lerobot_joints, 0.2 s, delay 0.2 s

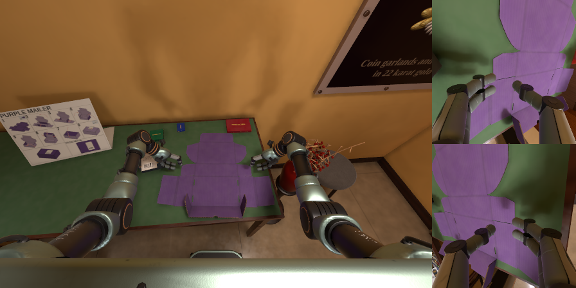R joints 25 9 61 37 -88 84, 548 -203 77, 1 49 -87, -1 -87 -49, 28, tips 0 -23 145, 12 22 146, -12 22 146. L joints 26 9 58 37 -88 83, 552 202 78, 0 -49 -87, -1 -87 49, 28, tips 0 23 145, 12 -22 147, -12 -22 147. Torso joints 883. Base. Head 0 53. Camera 132 0 816, 60 0 -80, 0 -100 0
{"right_j1.pos": 24.6, "right_j2.pos": 9.1, "right_j3.pos": 60.8, "right_j4.pos": 37.4, "right_j5.pos": -87.8, "right_j6.pos": 84.5, "right_grip.pos": 22, "right_thumb_x.pos": 0.0, "right_thumb_y.pos": -23.3, "right_thumb_z.pos": 145.3, "right_index_x.pos": 11.5, "right_index_y.pos": 21.7, "right_index_z.pos": 146.3, "right_middle_x.pos": -11.5, "right_middle_y.pos": 21.7, "right_middle_z.pos": 146.2, "left_j1.pos": 26.2, "left_j2.pos": 8.9, "left_j3.pos": 58.5, "left_j4.pos": 37.3, "left_j5.pos": -87.7, "left_j6.pos": 82.8, "left_grip.pos": 22, "left_thumb_x.pos": 0.0, "left_thumb_y.pos": 23.3, "left_thumb_z.pos": 145.1, "left_index_x.pos": 11.5, "left_index_y.pos": -21.7, "left_index_z.pos": 146.8, "left_middle_x.pos": -11.5, "left_middle_y.pos": -21.6, "left_middle_z.pos": 146.8, "t1.pos": 883.3, "forward.pos": 0.0, "left.pos": 0.0, "turn_left.pos": 0.0, "pan.pos": 0.1, "tilt.pos": 52.9}

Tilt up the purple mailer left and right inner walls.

{"right_j1.pos": 11.0, "right_j2.pos": 23.0, "right_j3.pos": 72.5, "right_j4.pos": 60.9, "right_j5.pos": -89.8, "right_j6.pos": 81.7, "right_grip.pos": 22, "right_thumb_x.pos": 0.0, "right_thumb_y.pos": -23.7, "right_thumb_z.pos": 145.3, "right_index_x.pos": 11.5, "right_index_y.pos": 21.8, "right_index_z.pos": 146.3, "right_middle_x.pos": -11.5, "right_middle_y.pos": 21.7, "right_middle_z.pos": 146.2, "left_j1.pos": 12.6, "left_j2.pos": 22.8, "left_j3.pos": 70.5, "left_j4.pos": 60.4, "left_j5.pos": -90.2, "left_j6.pos": 80.3, "left_grip.pos": 22, "left_thumb_x.pos": 0.0, "left_thumb_y.pos": 23.3, "left_thumb_z.pos": 145.0, "left_index_x.pos": 11.5, "left_index_y.pos": -22.0, "left_index_z.pos": 146.9, "left_middle_x.pos": -11.5, "left_middle_y.pos": -21.9, "left_middle_z.pos": 146.9, "t1.pos": 883.2, "forward.pos": 0.3, "left.pos": -0.1, "turn_left.pos": 0.0, "pan.pos": 0.1, "tilt.pos": 52.9}
